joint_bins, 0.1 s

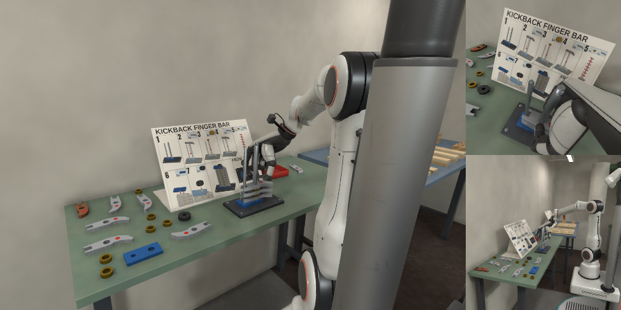R joints 37 -4 112 16 72 -64, 498 -148 95, -12 32 -94, 99 1 -13, 22, tips 25 35 155, 26 95 156, 9 63 93, -15 61 82, -32 59 74. Torso joints 275. Base. Camera -156 380 451, 79 -53 -30, -55 -84 2

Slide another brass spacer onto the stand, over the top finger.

128 126 117 120 142 131 44 127 128 127 128 128 128 128 128 132 128 128 128 129 127 132 128 128 128 128
